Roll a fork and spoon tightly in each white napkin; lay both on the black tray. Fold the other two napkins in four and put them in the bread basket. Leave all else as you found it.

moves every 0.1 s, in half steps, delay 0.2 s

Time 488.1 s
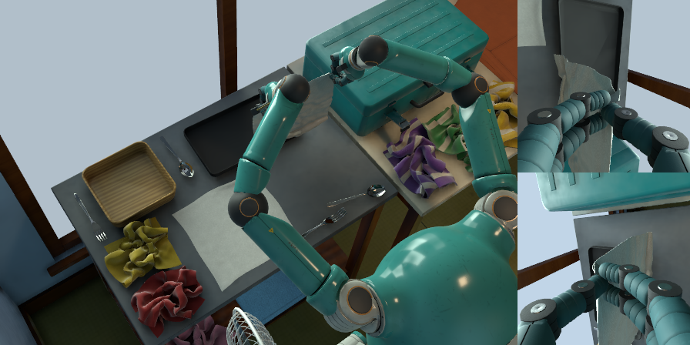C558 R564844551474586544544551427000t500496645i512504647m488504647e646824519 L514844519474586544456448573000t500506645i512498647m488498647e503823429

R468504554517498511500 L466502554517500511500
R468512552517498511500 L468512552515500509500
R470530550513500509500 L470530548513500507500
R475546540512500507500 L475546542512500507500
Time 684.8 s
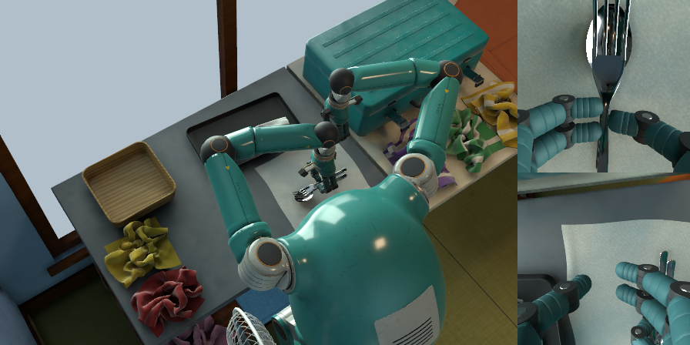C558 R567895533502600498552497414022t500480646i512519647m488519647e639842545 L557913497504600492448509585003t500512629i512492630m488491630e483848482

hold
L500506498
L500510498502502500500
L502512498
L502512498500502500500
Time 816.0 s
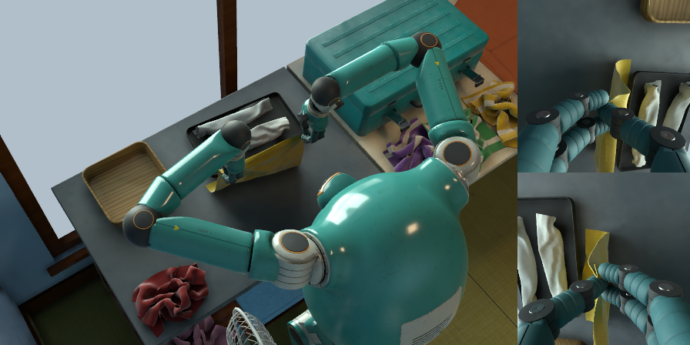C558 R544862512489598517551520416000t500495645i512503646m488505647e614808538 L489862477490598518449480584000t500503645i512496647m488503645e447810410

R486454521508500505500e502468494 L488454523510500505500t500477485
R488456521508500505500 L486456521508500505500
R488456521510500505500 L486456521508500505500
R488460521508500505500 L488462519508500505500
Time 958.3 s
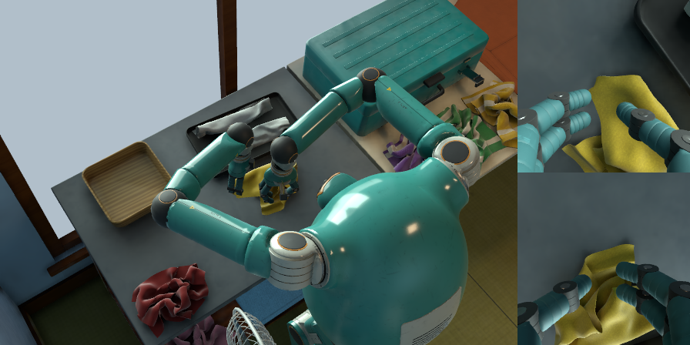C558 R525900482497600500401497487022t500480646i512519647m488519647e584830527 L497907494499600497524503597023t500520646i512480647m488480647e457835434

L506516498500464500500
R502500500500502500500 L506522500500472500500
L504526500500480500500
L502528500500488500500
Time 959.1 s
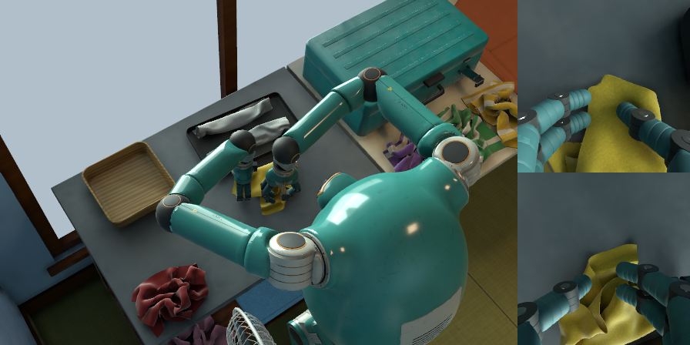C558 R526900482497600500401497489022t500480646i512519647m488519647e584830527 L500916493501600496489504599023t500520646i512480647m488480647e459842434

hold
L502502500
hold
L500504500
L500506500
L500506500
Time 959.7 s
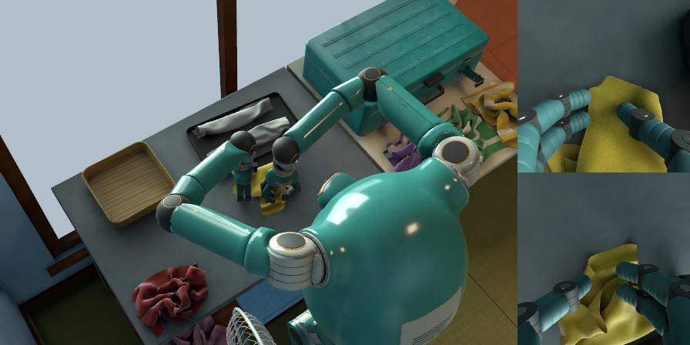C558 R526900482497600500401497489022t500480646i512519647m488519647e584830527 L500916493501600496489504599023t500520646i512480647m488480647e459842434

L500506498
L500506498
hold
R500500500
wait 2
Lt500496501i500505500m500505500
hold
Li500505500m500505500
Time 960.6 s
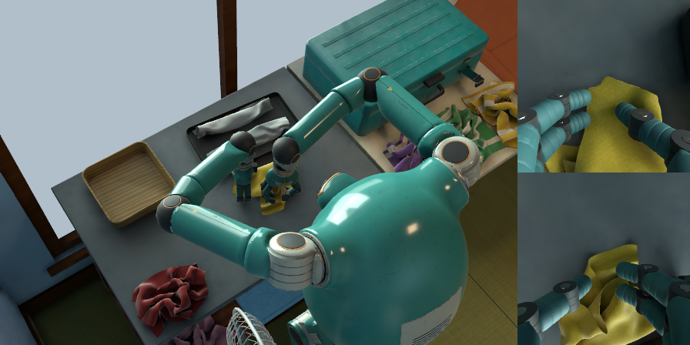C558 R526900482497600500401497489022t500480646i512519647m488519647e584830527 L500916494500600497489503599022t500519645i512480647m488480647e459842434

Lt500494500i500505500m500505500
Lt500494500i500505500m500505500
L500506496t500494500i500505500m500505500
Lt500494500i500505500m500506500
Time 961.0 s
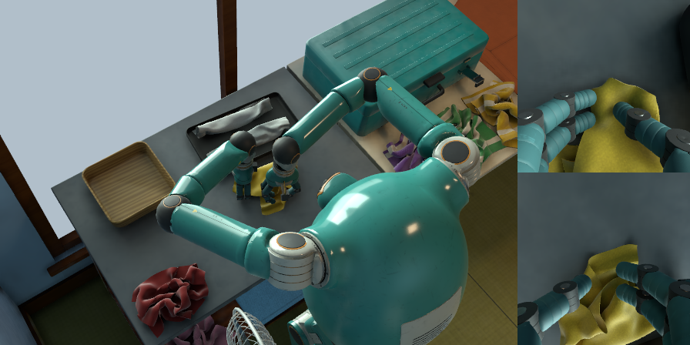C558 R526900482497600500401497489022t500480646i512519647m488519647e584830527 L500916494500600497489503599014t500517646i512486647m488486647e459842434

Lt500494500i500505500m500506500
Lt500494500i500505500m500506500
L500504496t500494500i500506500m500506500
Lt500494500i500506500m500506500
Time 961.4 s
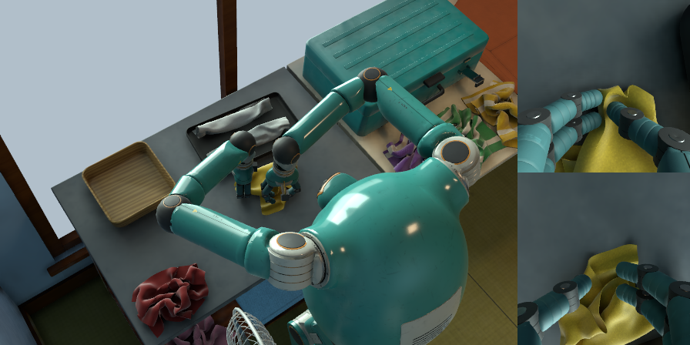C558 R526900482497600500401497489022t500480646i512519647m488519647e584830527 L500916494501600497489503599002t500510646i512491647m488492647e459842434

L498506496t500493499i500506499m500506499
Lt500491496i500506497m500507497
L498506496t500481490i500514493m500515492
Lt500472483i500521488m500522487
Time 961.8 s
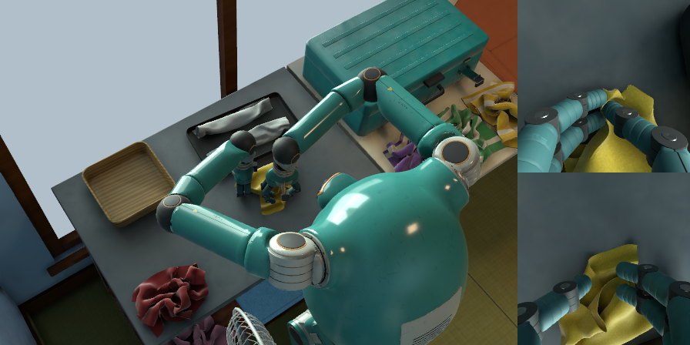C558 R526900482497600500401497489022t500480646i512519647m488519647e584830527 L500916494501600497489503599000t500507647i512495648m488495648e459842434

Lt500471482i500523488m500524487
hold
L500504498
hold
L500506498
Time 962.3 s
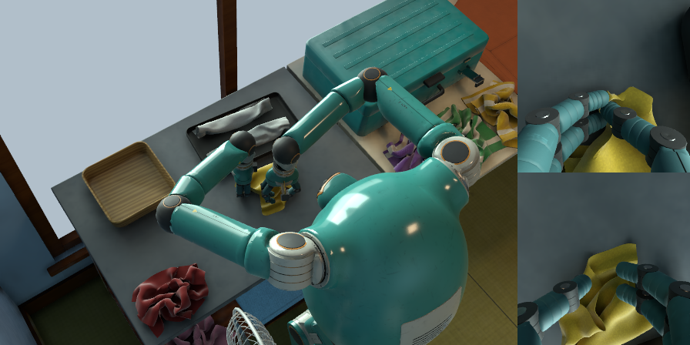C558 R526900482497600500401497489022t500480646i512519647m488519647e584830527 L499916494501600497489503599000t500506646i512497647m488496647e459842434

hold
hold
hold
hold
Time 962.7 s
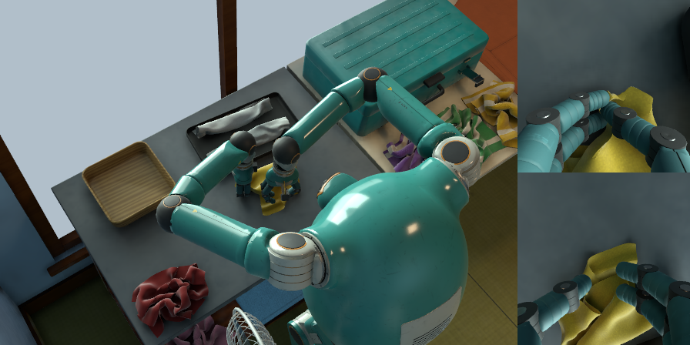C558 R526900482497600500401497489022t500480646i512519647m488519647e584830527 L500916494500600497489503599000t500506646i512497647m488496647e459842434

hold
hold
hold
hold
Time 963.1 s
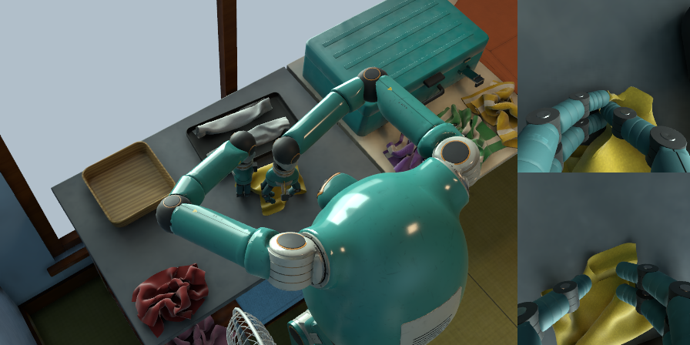C558 R526900482497600500401497489022t500480646i512519647m488519647e584830527 L500916494500600497489503599000t500506646i512497647m488496647e459842434

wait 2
L500502498
L498488500500500500500
R498500502 L498470502
R496498506 L495450508
R495500508 L495440514
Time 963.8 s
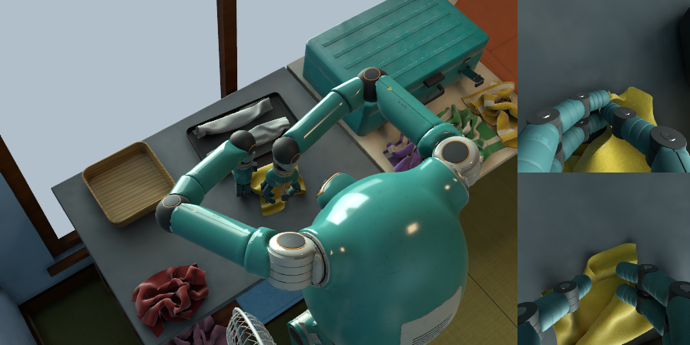C558 R526900482498600500401497489022t500480646i512519647m488519647e584830527 L499914494500600497489503599000t500505646i512497647m488496647e459842434

R493502510 L496436522
R493504513 L498440528
R491502513 L499440534
R491502513 L499440534502500500500
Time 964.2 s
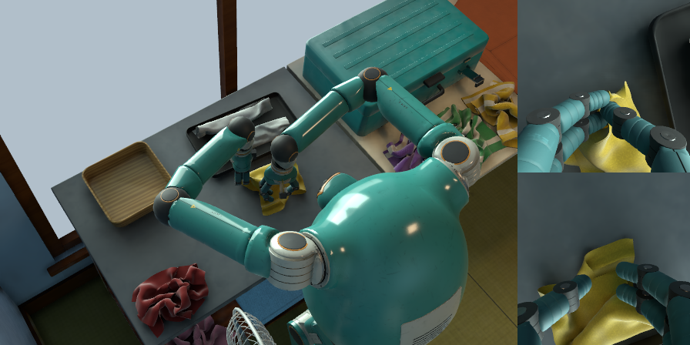C558 R525900483497600500401497489022t500480646i512519647m488519647e584830527 L498902497500600497489503599000t500505646i512497647m488497647e458836436

R491504515 L502440530506504500500
R491504515 L506440529510508501500
R491504515 L508442529512510501500
R491504515 L508444529512508501500
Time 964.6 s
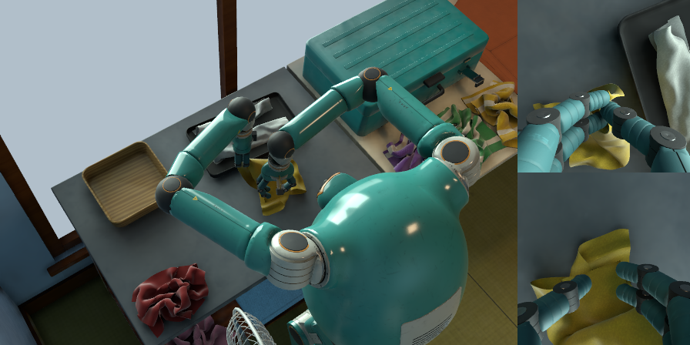C558 R523901487498600500401498489022t500480646i512519647m488519647e585830527 L498889504500600500491500600000t500505646i512497647m488497647e460829440

R493504512 L508454525508506501500
R495502510 L507466519506506500500
L503484510
R498502502
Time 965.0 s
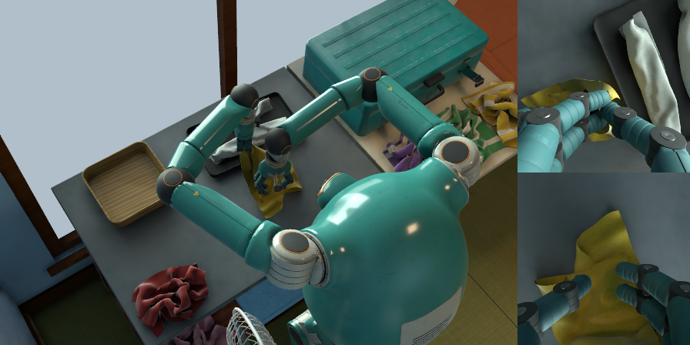C558 R521901489498600500401498489022t500480646i512519647m488519647e585830527 L500878510500600507497493600000t500505646i512497647m488496647e461824442

L500500500
hold
hold
hold
L500500500
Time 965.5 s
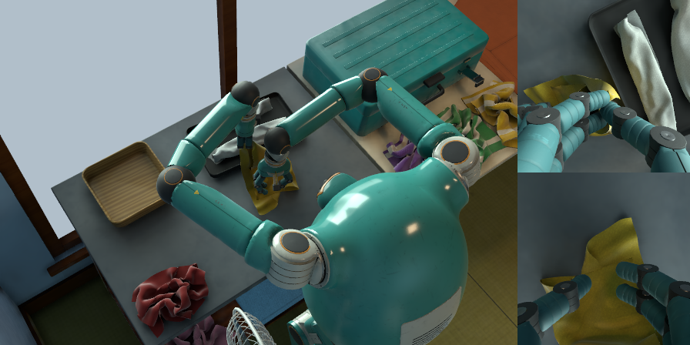C558 R521902490498600500401498489022t500480646i512519647m488519647e585830527 L500876511500600508498492600000t500505646i512497647m488496647e461823443

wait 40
R494508506500498500500
R485518511500494500500
R479528514500492500500
R479536516500490498500
R485540515500492498500
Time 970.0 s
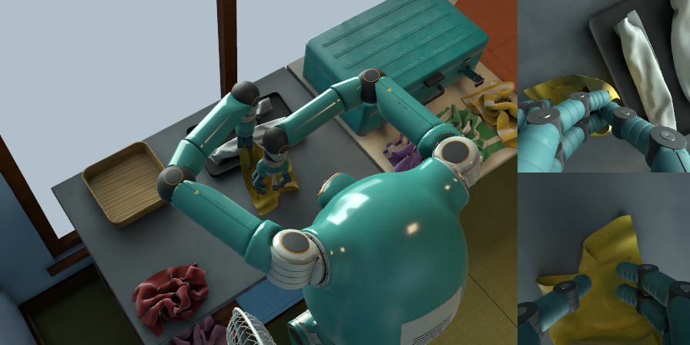C558 R519903491498600500401498487022t500480646i512519647m488519647e584831526 L500876511500600508498492600000t500505646i512497647m488496647e461823443

R491540511500494500500
R495536510
R498526506
R500514502
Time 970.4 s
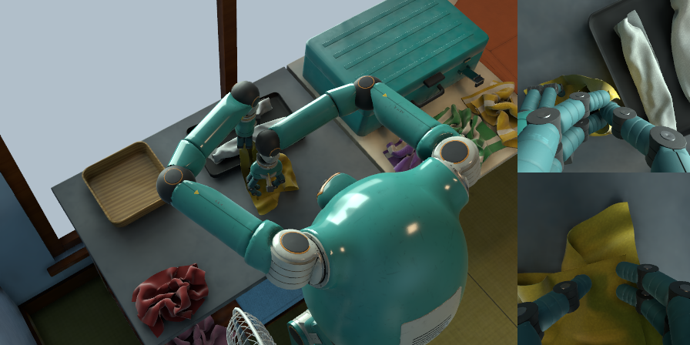C558 R516912494499600499402499481022t500480646i512519647m488519647e582836524 L500876511500600508498492600000t500505646i512497647m488496647e461823443

hold
hold
hold
hold
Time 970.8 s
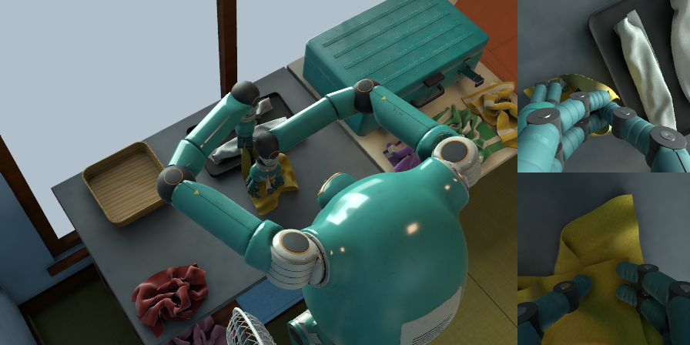C558 R516915495498600499402498481022t500480646i512519647m488519647e582838524 L500876511500600508498492600000t500505646i512497647m488496647e461823443

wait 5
R500502500
R500504500
R500506500
R500506500
R500506500
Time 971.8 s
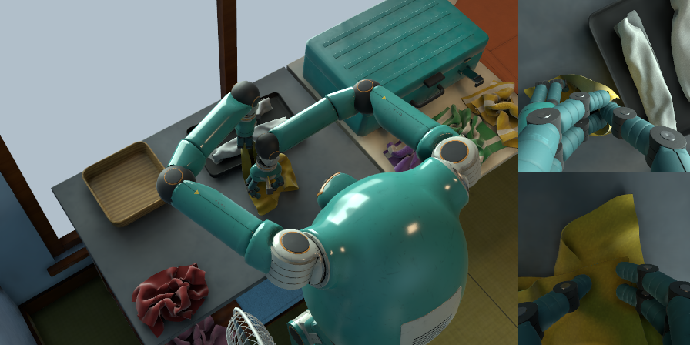C558 R516916495498600499402498481022t500480646i512519647m488519647e582838524 L500876511500600508498492600000t500505646i512497647m488496647e461823443

Rm500501500
Rm500501499
Rt500500499
hold
hold
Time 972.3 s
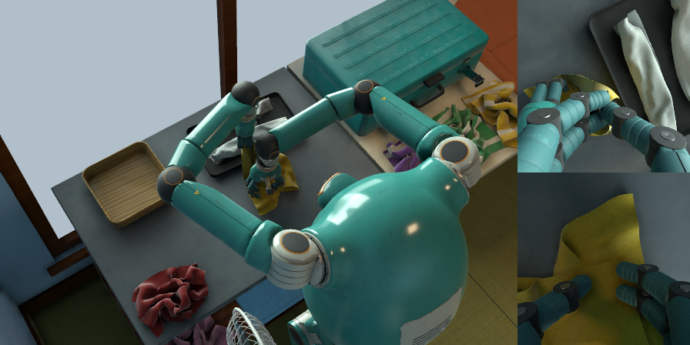C558 R516916495499600500402499481022t500480646i512519647m488519646e582838523 L500876511500600508498492600000t500505646i512497647m488496647e461823443

hold
Rt500500501m500501501
Rt500503501i500494500m500497501
hold
Rt500504500i500494499m500496500
Rt500505500i500494499m500495500
Rt500505500i500494500m500495500
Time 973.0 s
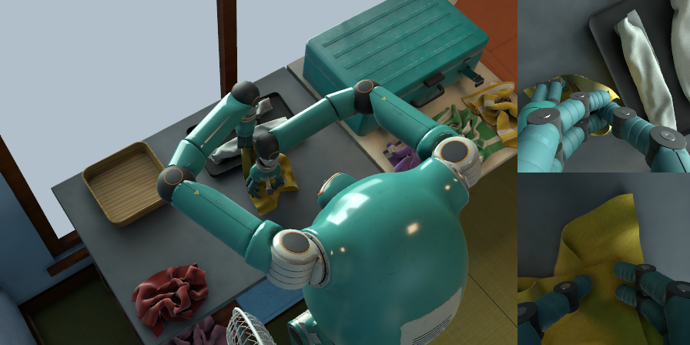C558 R516916495498600500402498481018t500481645i512516647m488518647e582838523 L500876511500600508498492600000t500505646i512497647m488496647e461823443

Rt500505500m500495500
R500504500t500505500i500495500m500495500
Rt500505500i500494500m500495500
Rt500505500i500494500m500495500
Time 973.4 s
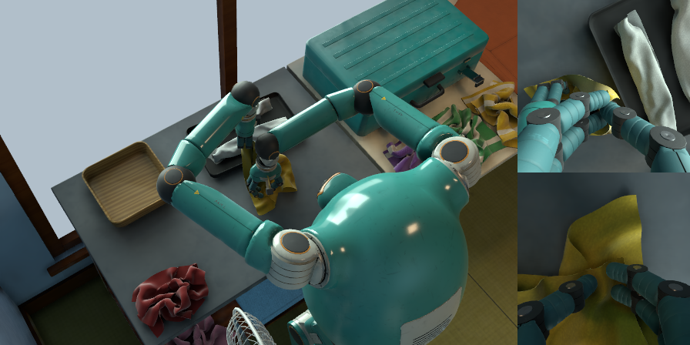C558 R515916495499600500402498481009t500486646i512510647m488513647e582838523 L500876511500600508498492600000t500505646i512497647m488496647e461823443

Rt500501500i500494500m500494500
R500504500i500494499m500494499
Ri500494499m500493499
R502504500m500493499
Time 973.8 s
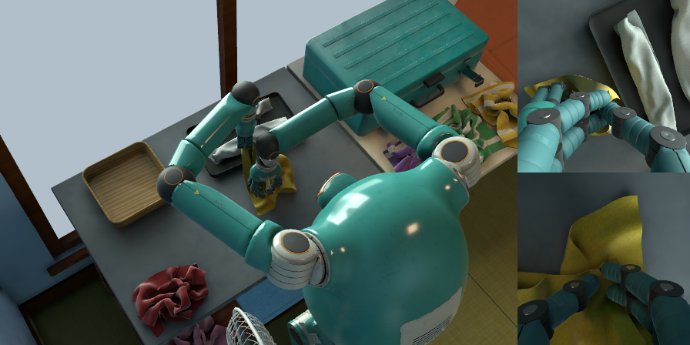C558 R515916495498600500402498481003t500487646i512505648m488510648e582838523 L500876511500600508498492600000t500505646i512497647m488496647e461823443

Rm500494499
Rt500503499m500498499
Rt500511496i500491496m500493497
Rt500520491i500484492m500486493
Rt500528485i500478487m500480489
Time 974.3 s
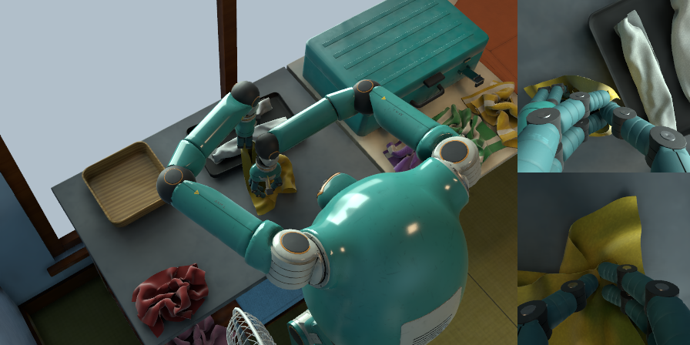C558 R515916495498600500402498481001t500486647i512503648m488505647e582838523 L500876511500600508498492600000t500505646i512497647m488496647e461823443

Rt500526484i500478487m500481489
Rt500525486
hold
R502506500t500523486i500480488
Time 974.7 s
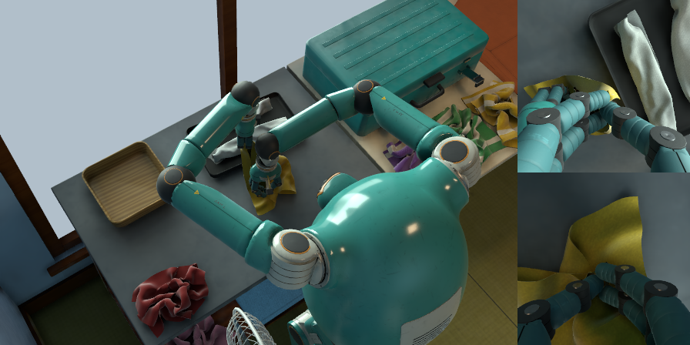C558 R515916495498600499402498481000t500491645i512501647m488502646e582838523 L500876511500600508498492600000t500505646i512497647m488496647e461823443

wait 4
R500504502
hold
hold
R502504500
hold
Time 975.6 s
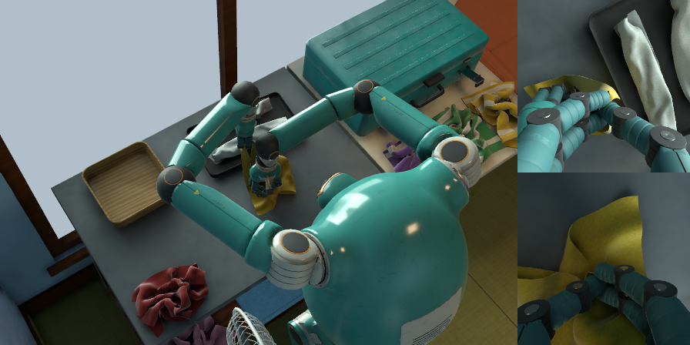C558 R515916495498600499402498481000t500492644i512500646m488502645e582838523 L500876511500600508498492600000t500505646i512497647m488496647e461823443

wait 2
R502490500
R504480502500500498500
R504468502502496498500
R508460503500492500500
R514458501500484500500
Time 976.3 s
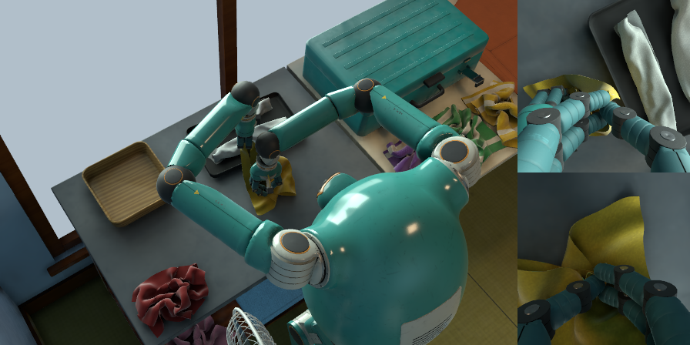C558 R516914495499600500402499481000t500492644i512500646m488502645e582837524 L500876511500600508498492600000t500505646i512497647m488496647e461823443

R520462502500478500500
R526464500500476502500
R530466502500476502500i500481489
R528472502498480500500
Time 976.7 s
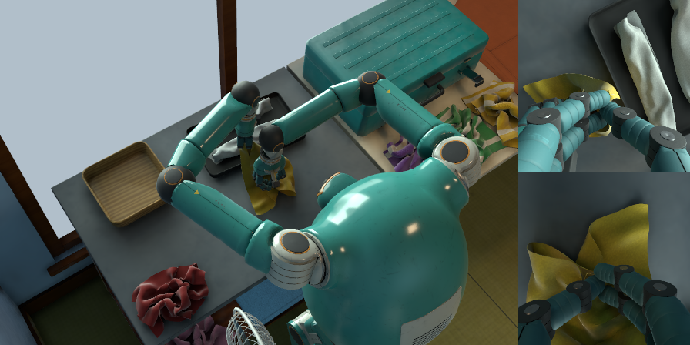C558 R519905495499600500405499470000t500492644i512499646m488502645e585832527 L500876511500600508498492600000t500505646i512497647m488496647e461823443

R522482500498486500500
R514492499
R504498500500498500500
R500500500
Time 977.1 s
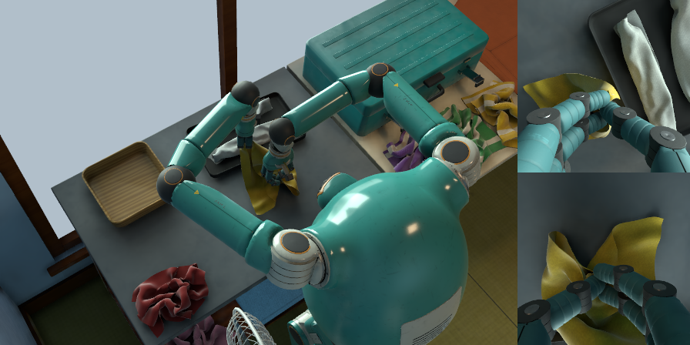C558 R524899496498600499409497458000t500492644i512499646m488502645e590829530 L500876511500600508498492600000t500505646i512497647m488496647e461823443

hold
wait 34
R508492505500492500500 L500498498500496500500
R515482507500482500500 L498494494500494500500
R525474512502474500500 L499490490500490500500
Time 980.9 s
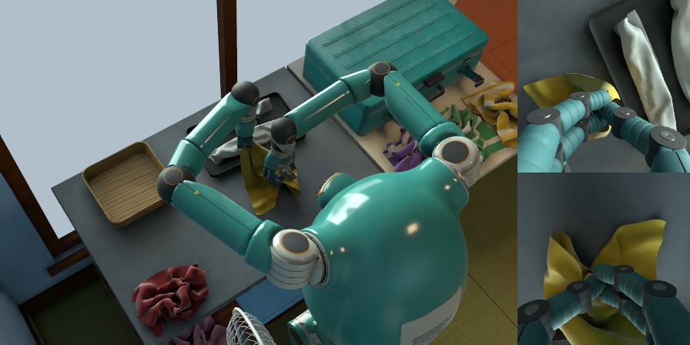C558 R525899495498600499410497456000t500492644i512499646m488502645e590828531 L500876511500600508498492600000t500505646i512497647m488496648e461823443

R529470514502468498500 L501488488500488500500
R531466514500466498500t500522487 L503486488498488498500
R531466514500466498500e529468514 L501484486498488498500
R533466515500466498500 L503484486498488500500
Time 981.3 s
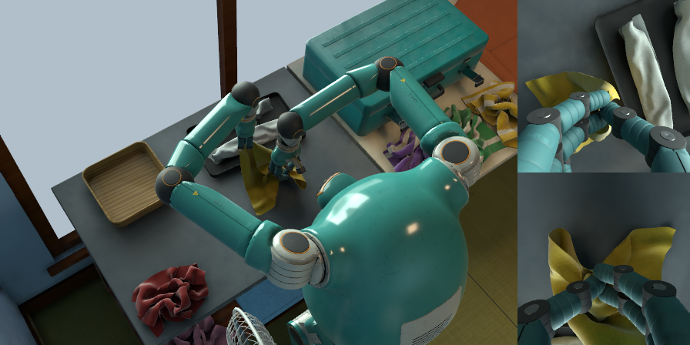C558 R530894498498600500420498441000t500492644i512499646m488502645e595825533 L500875509499600508491492599000t500505646i512497647m488496647e460822442

R533466515502466498500 L505484484498486500500
R535464515502466498500 L507484485498486500500
R533464517500466498500 L507482485498488500500
R531464514500466498500 L509482485498488500500
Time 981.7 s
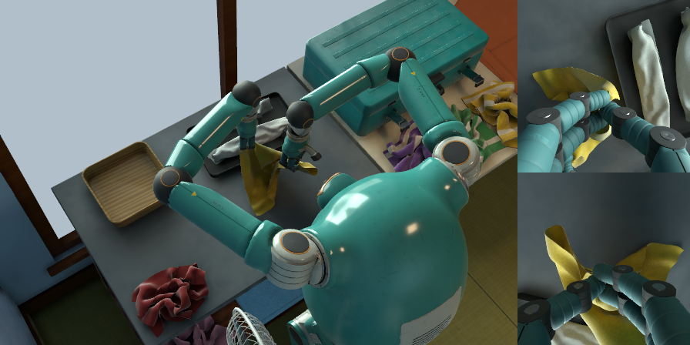C558 R537886501499600500437499422000t500493644i512498646m488502645e602819536 L501871506499600507482493598000t500505646i512497647m488497647e459820441

R533464515500466498500 L509482485498488500500
R535464515500466500500 L511480483498488500500
R535464517500466500500 L511478483498488498500
R537462517500466500500 L513478483498488498500
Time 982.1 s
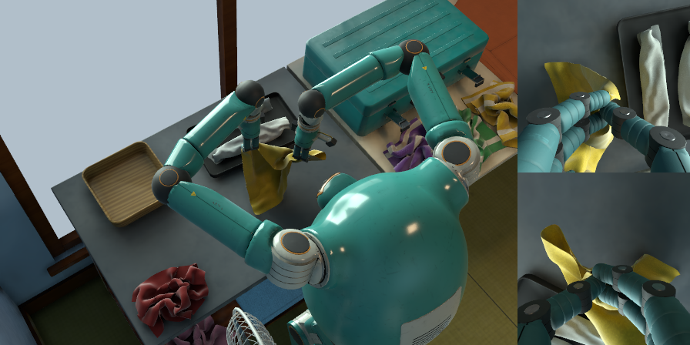C558 R544878504500600500459500409000t500493644i512498646m488502645e609814538 L503867503498600506473494596000t500505646i512497647m488497647e459818440

R537462517500466498500 L515478483498488500500
R539462517500466498500 L519476481498488500500
R539462517500466500500e546472500 L520474479498488500500
R537462517500466500500 L520474477498488500500
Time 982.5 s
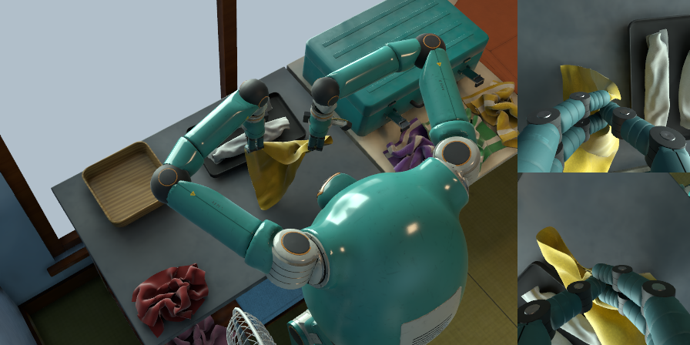C558 R551871507500600500480500402000t500493644i512498646m488502645e619809539 L505863499499600504465495594000t500505646i512497647m488497647e459816440

R535460515500466500500 L522474476498488498500
R535458513500466500500 L524472476498488498500
R533460511500466500500 L524472474498488500500e502466496
R531460508500466498500 L524470470498490500500e503454492
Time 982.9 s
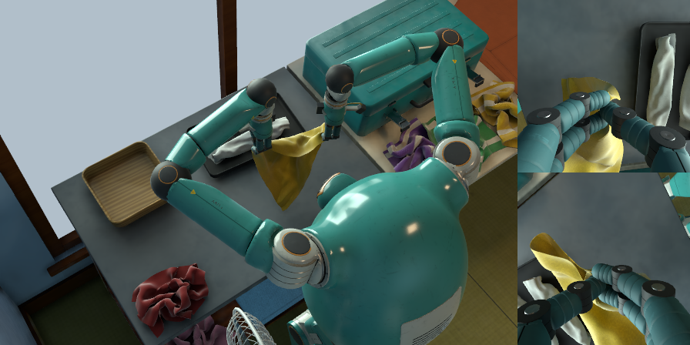C558 R560862511500600500508500400000t500493643i512498646m488502645e629804539 L510857494499600503456497590000t500505646i512497647m488497647e459813440

R530458504500468498500 L525470468498490498500e503460490
R533458494500474500500 L529470460
R535456487500478500500 L531466456
R540456477500480498500 L536464449498500500500
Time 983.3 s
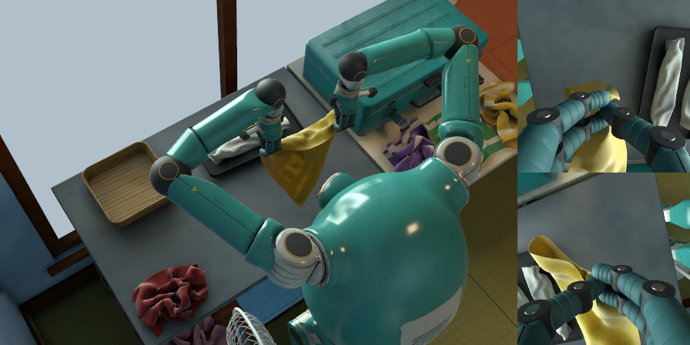C558 R567853513500600500533500405000t500493643i512498646m488502645e636800537 L515851488499600502449498586000t500505646i512497647m488497647e460805439

R538458471500480500500 L538464447
R532464474500484500500 L534470454498500498500
R524474480500488498500 L525478466
R511486489 L512488481
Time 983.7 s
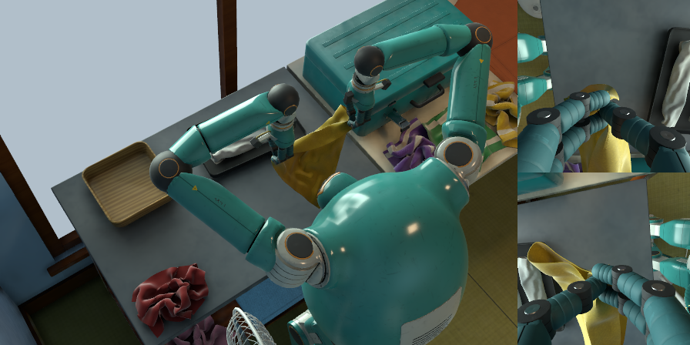C558 R575844508500600500547500412000t500494643i512498646m488502645e643795535 L523843477499600502448498586000t500505646i512497647m488497647e461799438

R502496496500498500500 L502496494498500500500
hold
hold
hold
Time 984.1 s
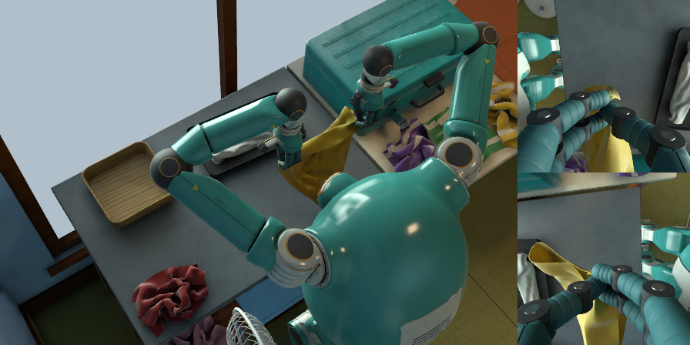C558 R578840505500600500552500414000t500494643i512498646m488502645e645793534 L526840472500600501448499586000t500505646i512497647m488497647e461797438

hold
hold
hold
hold
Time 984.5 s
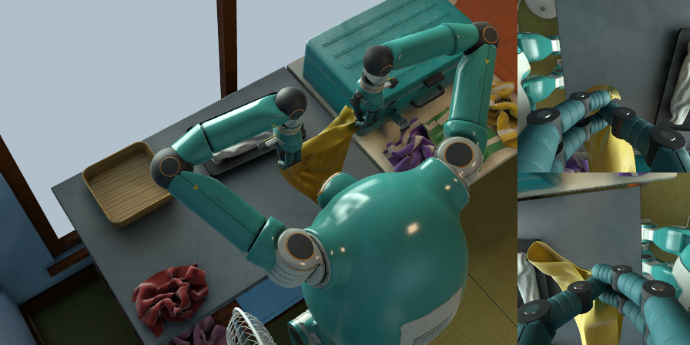C558 R578840505500600500552500414000t500494643i512498646m488502645e645793534 L526840472500600500448500586000t500505646i512497647m488497647e461797438

hold
hold
hold
hold
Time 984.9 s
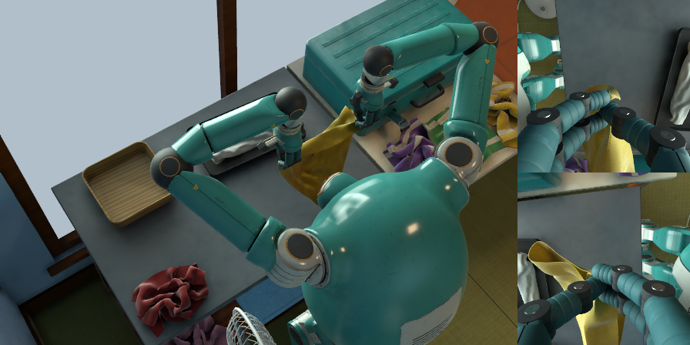C558 R578840505500600500552500414000t500494643i512498646m488502645e645793534 L526840472500600500448500586000t500505646i512497647m488497647e461797438

hold
Ri500508500
hold
Ri500508500
